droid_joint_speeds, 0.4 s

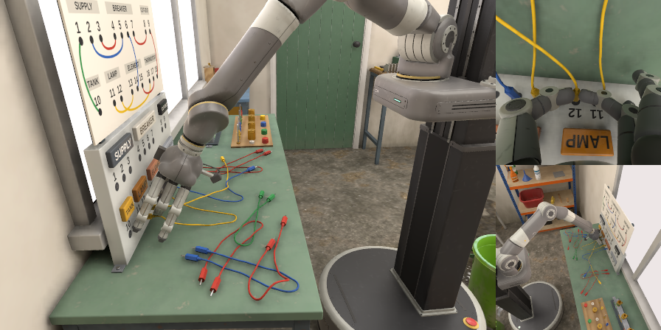R joints -29 61 -14 79 -7 14 -64, 808 206 53, 52 -2 -86, 3 100 0, 5, tips 0 -18 160, 30 94 177, 0 11 161, -30 94 176. Torso joints 820. Camera 623 925 479, -5 -91 -41, -100 8 -4

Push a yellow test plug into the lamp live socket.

[0.02, 0.03, 0.01, -0.08, -0.02, 0.05, -0.02, 1.00, 0.000, 0.007, -0.005, 0.000, 0.003, -0.003, 0.000, -0.008, -0.007, 0.000, 0.000, 0.000, 0.000]
